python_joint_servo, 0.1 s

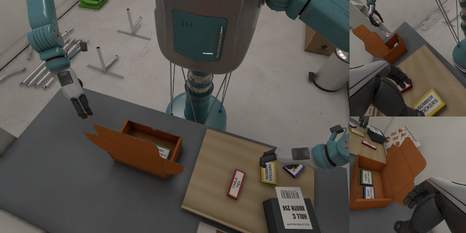R joints 115 63 -119 103 -77 33 167, 536 -260 964, 7 7 -99, 71 70 10, 40, tips 15 19 124, 21 74 125, 4 74 125. L joints 75 66 -82 76 122 -67 -84, 479 379 861, 0 0 -100, -16 99 0, 63, tips 15 -8 125, 21 -85 125, 4 -85 125. Torso joints 287. Base. Camera 784 156 1499, -49 -20 -85, -34 94 -3
right.servo_j([2.005, 1.099, -2.076, 1.794, -1.337, 0.569, 2.919])
right.gripper.move(0.040)
right.move_thumb(0.015, 0.019, 0.124)
right.move_index(0.021, 0.074, 0.125)
right.move_middle(0.004, 0.074, 0.125)
left.servo_j([1.302, 1.153, -1.424, 1.328, 2.137, -1.161, -1.466])
left.gripper.move(0.063)
left.move_thumb(0.015, -0.008, 0.125)
left.move_index(0.021, -0.085, 0.125)
left.move_middle(0.004, -0.085, 0.125)
torso.move(0.287)
base.move(0.000, 0.000, 0.000)

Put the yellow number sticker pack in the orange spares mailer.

right.servo_j([2.005, 1.100, -2.076, 1.795, -1.338, 0.569, 2.920])
right.move_middle(0.004, 0.075, 0.125)
left.servo_j([1.232, 1.105, -1.421, 1.252, 2.139, -1.126, -1.541])
left.gripper.move(0.074)
left.move_thumb(0.015, -0.002, 0.125)
left.move_index(0.021, -0.091, 0.125)
left.move_middle(0.004, -0.091, 0.125)
